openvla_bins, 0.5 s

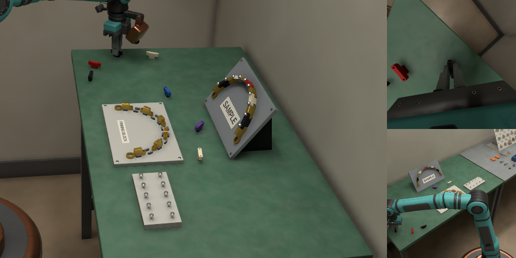R -269 -273 2257, -9 84 53, 40 -46 79, 10. Camera 1027, 9 -84 -54

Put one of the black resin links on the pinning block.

138 110 87 128 125 126 0
